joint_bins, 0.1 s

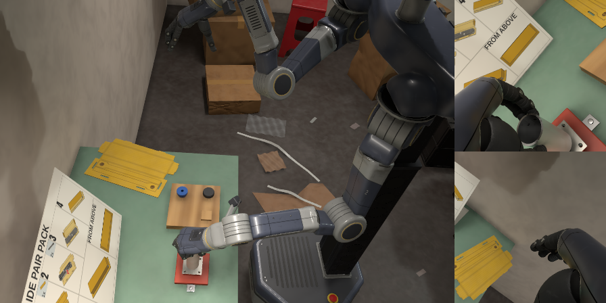R joints -34 75 27 91 -41 -115 -17, 541 -117 519, 0 0 -100, 100 0 0, 96, tips 15 -12 123, 21 106 124, 4 106 125, -13 107 122, -28 104 102. L joints 46 23 -34 78 34 -65 -34, 538 289 125, 0 -3 -100, -95 32 -1, 30, tips 14 -23 124, 23 -69 125, 7 -68 125, -10 -43 56, -22 -41 51. Torso joints 739. Base. Camera 546 842 1173, -9 -66 -75, -100 6 7

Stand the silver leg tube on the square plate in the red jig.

128 128 128 128 128 128 128 255 128 128 128 128 128 128 128 128 128 128 128 128 128 128 128 125 144 126 106 152 113 86 40 128 128 128 128 128 128 128 128 128 128 128 128 128 128 128 128 128 128 128
